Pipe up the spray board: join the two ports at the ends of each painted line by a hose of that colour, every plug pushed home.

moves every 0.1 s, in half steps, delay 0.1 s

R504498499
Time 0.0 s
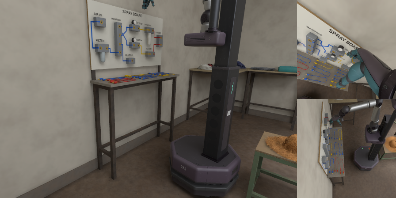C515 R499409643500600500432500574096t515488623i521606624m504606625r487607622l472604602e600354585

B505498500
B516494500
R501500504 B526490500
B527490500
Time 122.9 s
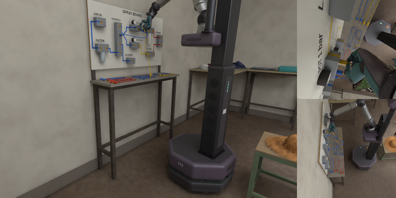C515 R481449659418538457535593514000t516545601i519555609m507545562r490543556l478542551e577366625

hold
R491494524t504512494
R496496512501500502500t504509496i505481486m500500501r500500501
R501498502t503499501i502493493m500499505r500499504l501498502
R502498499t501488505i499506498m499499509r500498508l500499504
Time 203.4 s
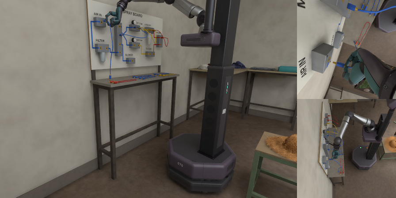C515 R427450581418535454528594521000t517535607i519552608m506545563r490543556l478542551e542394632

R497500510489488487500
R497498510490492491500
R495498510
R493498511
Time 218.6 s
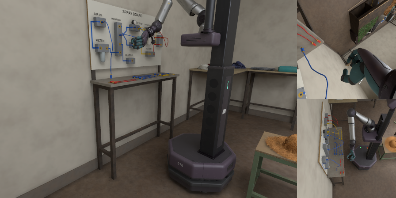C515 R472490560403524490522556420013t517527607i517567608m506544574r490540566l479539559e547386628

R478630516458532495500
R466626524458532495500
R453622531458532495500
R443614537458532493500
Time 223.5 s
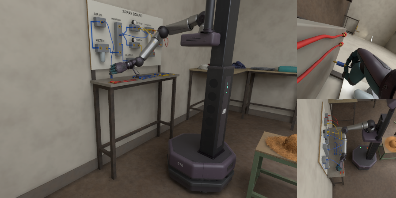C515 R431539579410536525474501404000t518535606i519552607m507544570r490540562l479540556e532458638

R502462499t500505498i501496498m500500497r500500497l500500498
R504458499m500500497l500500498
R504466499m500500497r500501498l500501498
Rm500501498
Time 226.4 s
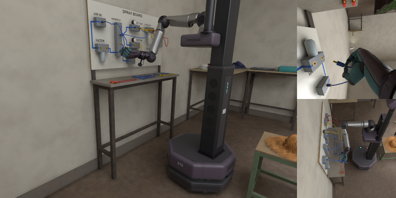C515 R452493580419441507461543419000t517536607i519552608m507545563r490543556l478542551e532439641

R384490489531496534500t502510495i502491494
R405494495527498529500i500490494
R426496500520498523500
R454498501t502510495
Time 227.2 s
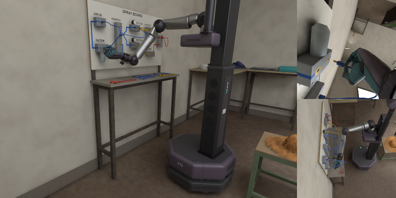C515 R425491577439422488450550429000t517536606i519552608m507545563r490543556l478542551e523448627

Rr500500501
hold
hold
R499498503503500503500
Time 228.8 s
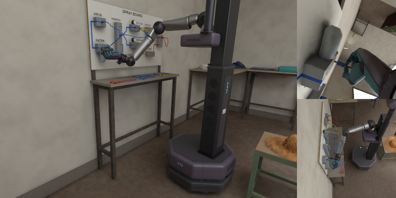C515 R421491580444419482448551432000t517536607i519552608m507545563r490543556l478542551e522452624

Rt501507497i501493496
Rt502508496
Rt502509496i502491495m500500499r500500499
R499496504t502510495i502491494
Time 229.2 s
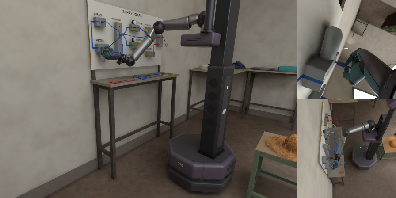C515 R420491580444419482448551431000t516536607i519552608m507545563r490543556l478542551e522452623

Ri502490494
Rt503512494i503488493
R496494508494492494500t504518489i504483488m500500501r500500501l501500501
R494494513487484486500t504521486i504480485
R491492518486482484500t504522486
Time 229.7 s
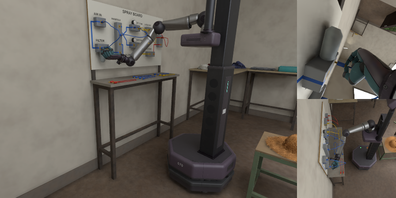C515 R420491581443420483450550430000t516536606i519552608m507545563r490543556l478542551e522452623

R490492520r500500499
R489492523m500500499l500500499
R488492527
R487492530
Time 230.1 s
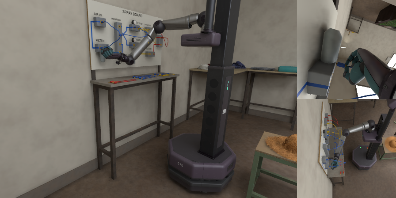C515 R419491582439422482458550424000t515537606i519552608m507545563r490543556l478542551e522451624

R484492533
R484492533
R485490537
R483490537
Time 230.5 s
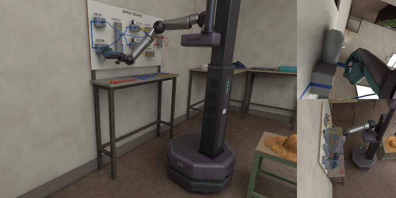C515 R418491583439423482459550423000t515538606i519553608m507545562r490543556l478542551e522451624

hold
hold
hold
R493494517501502502500
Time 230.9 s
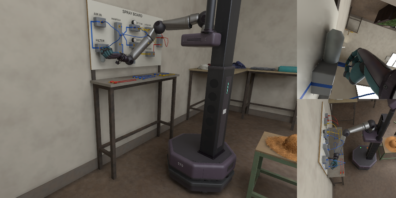C515 R418491583439423482460550423000t515539606i519554608m507545562r490543556l478542551e522451624

R501496502500500500500t505514491i504484489m500500502r500500502l500499501
R502496499t504502497i501498496m500499506r500498506l500499503
R503496501t503492500i499509499m500498507r500498505l501497506
R503498503t503490502i499511500m499499509r500498507l501498505
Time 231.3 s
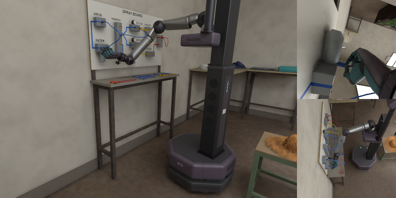C515 R418491583439423482460550423000t515538605i519556607m507544566r490541560l478541553e522451625

R506502504t502489503i498510501
R508508506t503491503i499504501r500500504l500500502
R515514506t501497500m500500502l500500502
R525522504t500501499i500499500
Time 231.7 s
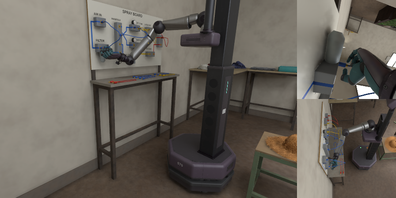C515 R419492584439423482460550423013t518527607i517566608m506543574r490540565l479539558e522451625

R530528502502500499500i500499500l500500502
R532526500508504497500
R526520495514508493500t500501500
R523516492525514487500e502450512
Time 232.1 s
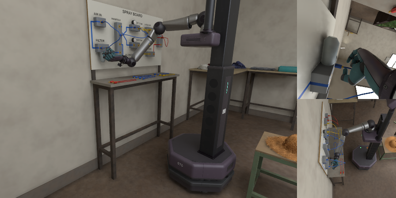C515 R422496584438423481460551424011t518528606i517565608m506543574r490540566l478539560e523452626

R524518490531518481500
R526520489537520479500
R530524488540518476500
R532526489540516476500
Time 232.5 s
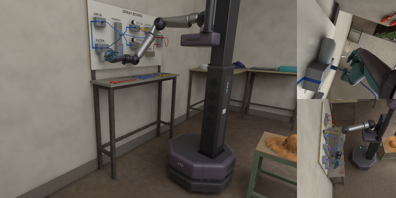C515 R425500582429434476459567438010t518529606i517565608m506543574r490540566l478539560e524444629

R532528489540514474500
R533528491538512474500
R533528493536508475500
R535528492536506475500
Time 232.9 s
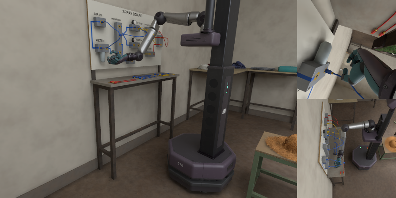C515 R430505580419450469465583457010t518529606i517565608m506543574r490540566l478539560e525434629

R534528495534504476500e498442475
R535528497532502476500e496446470
R535528498532500476500
R534526501530498477500
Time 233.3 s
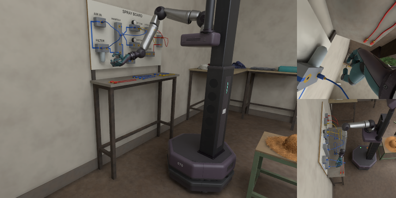C515 R434511579413467463476594474010t518529606i517565608m506543574r490540566l478539560e524425626

R535524503530496477500
R534524505529494479500
R536524507527492480500
R537524509525490481500
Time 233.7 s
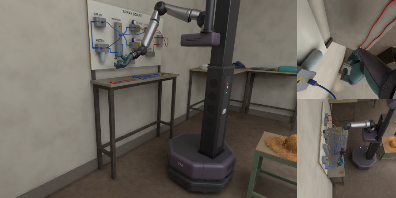C515 R439516580411484457488599490010t518529606i517565608m506543574r490540566l478539560e524417622

R537522510525490481500
R536522513523488481500
R537520515523486481500
R536520517521486482500
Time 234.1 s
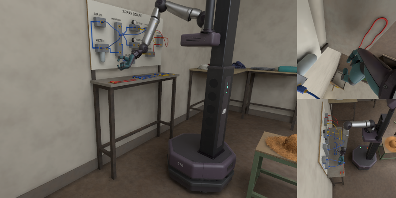C515 R445520581413500450498600503010t518529606i517565608m506543574r490540566l478539560e525413619

R534518520522484484500
R534518520520482485500
R537516521520480485500
R536514524521480487500
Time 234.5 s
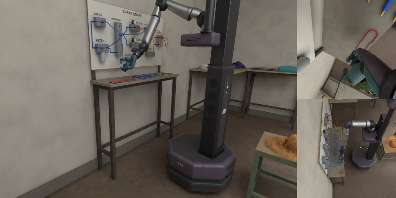C515 R450524584419513444506599514010t518529606i517565608m506543574r490540566l478539560e526410620

R536512526519480487500
R534510526520478489500e523498541
R534510526518476490500e519494531
R533508529518476492500e508488504
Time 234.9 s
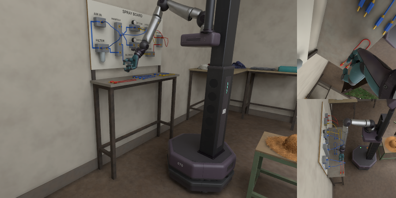C515 R455526587425524438511596524010t518529606i517565608m506543574r490540566l478539560e530409626

R533508529518474492500e496480476
R534508531518474492500e489474455
R534506531516472492500e487476450
R532504531517472494500e489480455
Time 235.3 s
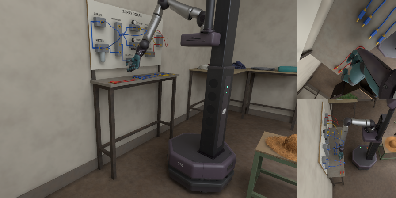C515 R461529592437535430511593536010t518529606i517565608m506543574r490540566l478539560e530406625

R533504533518472496500e491484463
R531502534516472497500e494488470
R531502534516470499500
R531502534516470499500
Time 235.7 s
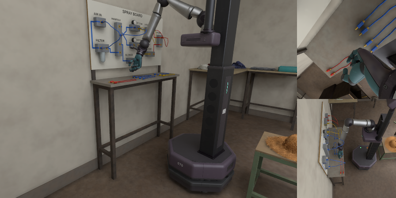C515 R466530597449542425507589546010t518529606i517565608m506543574r490540566l478539560e529403619

R531500534517470500500
R530500532517470500500
R531500534518468502500
R529500535516468503500
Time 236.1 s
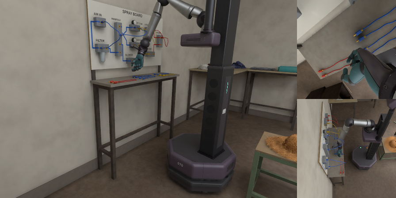C515 R470530602461549422499584554010t518529606i517565608m506543574r490540566l478539560e529402617

R529500535516468505500
R529498535517468507500
R531498534519468506500
R531498534520468508500
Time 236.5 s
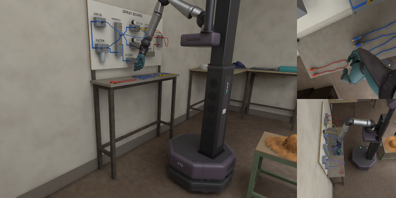C515 R475531607474556421486579560010t518529606i517565608m506543574r490540566l478539560e530401619

R531498534520468508500
R529498535518468511500
R528498533518470511500
R522498522513476508500
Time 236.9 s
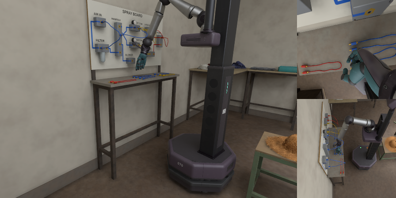C515 R479531612483562423474572564010t518529606i517565608m506543574r490540566l478539560e533399622

R515498512508486506500
hold
hold
hold
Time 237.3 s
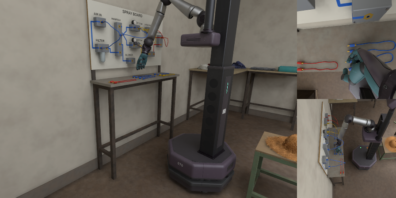C515 R482531615489566426465567565010t518529606i517565608m506543574r490540566l478539560e535399626

hold
R511500509506492504500
R521500518511482509500
R528502526517474513500
R533504529520470516500
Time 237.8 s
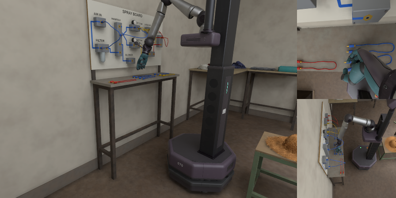C515 R483531617491568428460564565010t518529606i517565608m506543574r490540566l478539560e536398628

R536506526521470518500
R539510522523470517500
R539514516524470519500
R539516508524470521500
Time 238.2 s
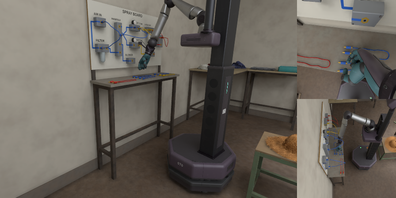C515 R489533621496576435444552564010t518529606i517565608m506543574r490540566l478539560e544400639

R536520500522472522500
R532522493523472524500
R527526486523474524500
R523528481524474526500e574594580
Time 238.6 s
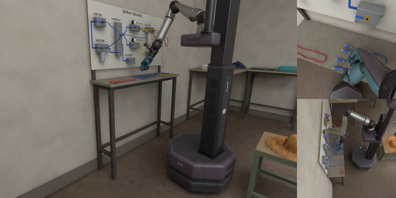C515 R495537622496583444429537560010t518529606i517565608m506543574r490540566l478539560e556407654

R517528477526476527500
R515526476524478528500
R509518482518484521500
R505510490
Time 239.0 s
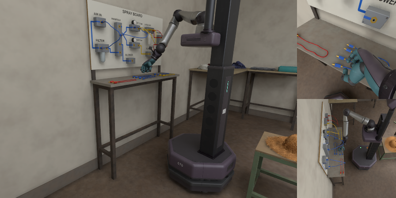C515 R497541619492588454418521554010t518529606i517565608m506543574r490540566l478539560e566421666

hold
hold
hold
hold
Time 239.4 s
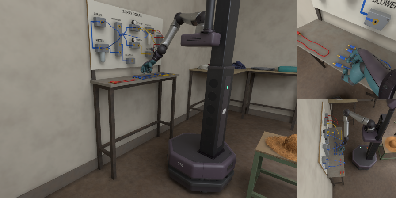C515 R497543618489590457415514551010t518529606i517565608m506543574r490540566l478539560e569427668

hold
R504502499502500499500
R506508500504500501500e477492489
R508516499509500501500e454484476
R508520497512498504500e432474462
R507518496515494507500e422470453
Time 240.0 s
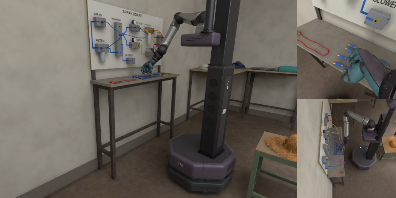C515 R498544618489591459415513552010t518529606i517565608m506543574r490540566l478539560e566426667

R502512493513492513500e415466443
R499504490509490514500e417470438
R497498486505490515500e427468442
R498494488502492512500e449478456
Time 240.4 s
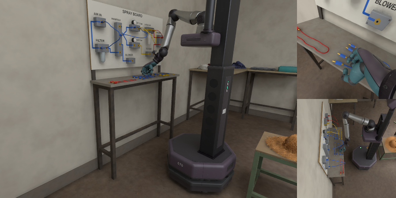C515 R498547618485593465413505549010t518529606i517565608m506543574r490540566l478539560e554421659

Re469486472
R501496496
hold
R504498499500498500500
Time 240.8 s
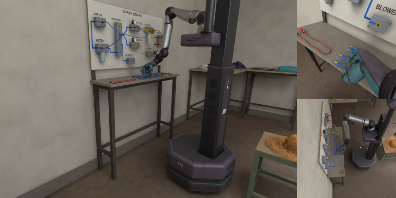C515 R497546616482592465411500546010t518529606i517565608m506543574r490540566l478539560e548419653

hold
hold
R505520496
R506540492
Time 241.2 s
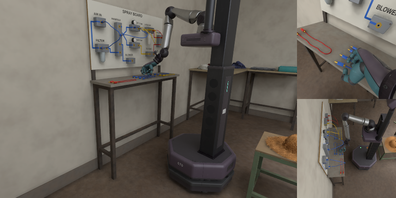C515 R497546616482592465411500545010t518529606i517565608m506543574r490540566l478539560e548418653

R502542493
R497530499
R492516503
R489510506
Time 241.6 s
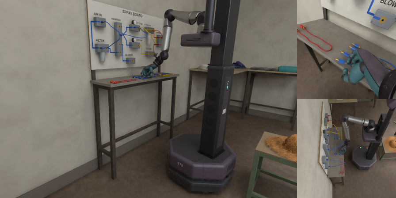C515 R498552615482592465411500545010t518529606i517565608m506543574r490540566l478539560e546424654

R487508506
R487508506
R489506506
R493506504
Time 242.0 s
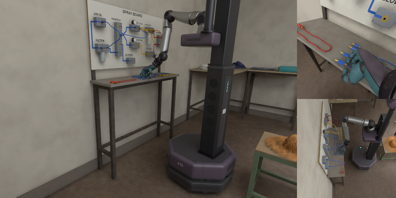C515 R495553616482592465411500545010t518529606i517565608m506543574r490540566l478539560e545426654

R498506501
R502508499
R504506499
hold
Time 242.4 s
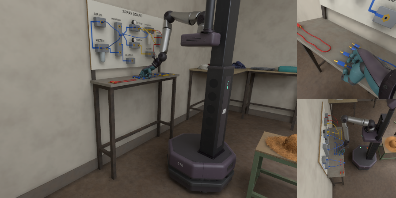C515 R494554617482592465411500545010t518529606i518565608m506543574r490540566l478539560e545427654

R504506499
hold
Rt499501501
hold
hold
R504506499t499504500i500495500
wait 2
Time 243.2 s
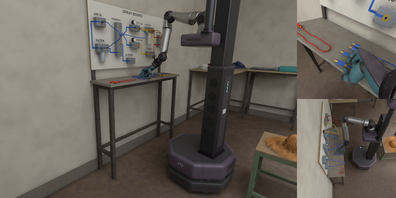C515 R495554617482592465411500545009t518530606i518564607m506543575r490540566l478539560e545427654

Rt499503501i500496501
R504506499i500496501
Rt499498501i500496501
Rt500496500i501495500
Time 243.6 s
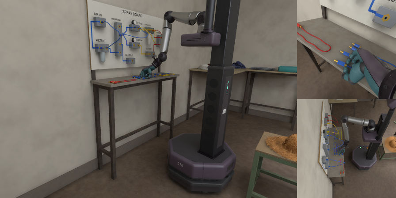C515 R495554617482592465411500545002t518534606i518559608m506543575r490540566l478539560e545427654

Ri501495500
hold
Rt499498501i500496501
Rt499501501i500499500m500500499
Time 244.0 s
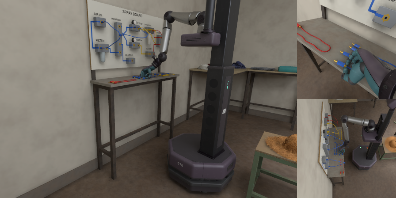C515 R494555617482592465411500545002t518532605i519554607m506543575r490540566l478539560e545427654

Rt499505499i500497498m500500497r500500497l501500498
Rt500508497i501494496
Rt500508497i501492496m500500497r500500497l501501497
R504500499t500507497m500500497r500500497l501500497
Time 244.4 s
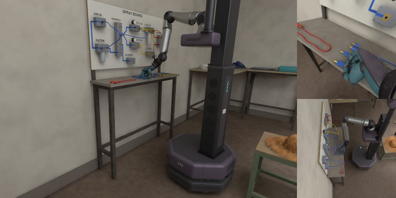C515 R495555617482592465411500545000t518534605i519552606m506543573r490540565l479539559e545427654

R504494499t500507497m500500497r500500497l501500497
R504484499t500508497i501491496m500500497r500500497l500500498
R504474499i502491496m500500497r500500497l500500498
R502464499t500506498i500493497m500500497l500500498
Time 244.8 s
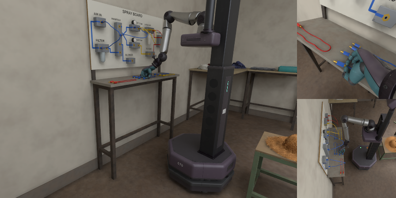C515 R495554617482592465411500545000t518535605i521552607m506543569r490540561l479539555e545426653

R502458499t501504499i499495498m500500497r500501497l500501498
R502460499
Rt501505498m500501498l500501499
Rr499502499l500501499
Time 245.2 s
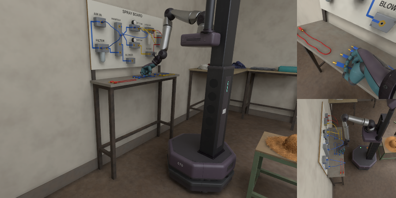C515 R495548617482592465411500545000t517535607i520551608m506543565r490541557l479540552e546421653

R503494501
hold
hold
hold
R495496485494502496500
